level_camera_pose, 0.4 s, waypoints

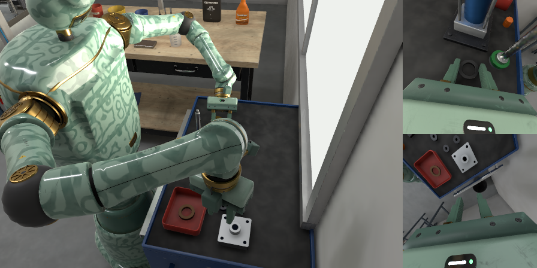R 13 553 316, 0 100 0, 86 0 -52, 32. L 32 776 790, -11 62 -78, -99 0 14, 44. Base. Camera 795, -4 71 70, 100 5 0
R503638329500600500586500448032 L508694448489562422401500514044 B500500500

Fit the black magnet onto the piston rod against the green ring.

L508684447487562422401500516035
